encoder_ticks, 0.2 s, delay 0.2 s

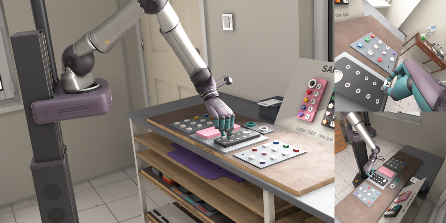R joints 27 58 30 102 84 -54 -42, 540 -130 75, 0 0 -100, 34 -94 0, 7, tips 16 29 125, 16 57 126, 6 45 63, -10 43 55, -22 42 51. Torso joints 832. Base. Camera 145 -1604 639, 12 95 -29, 98 -16 -10
2360,2707,2387,3212,3008,1431,1575,7,16,29,125,16,57,126,6,45,63,-10,43,55,-22,42,51,832,0,0,2048

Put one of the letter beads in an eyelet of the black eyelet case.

2350,2720,2383,3213,3000,1429,1594,0,16,38,122,18,47,123,6,45,63,-10,43,56,-21,41,51,832,0,0,2048
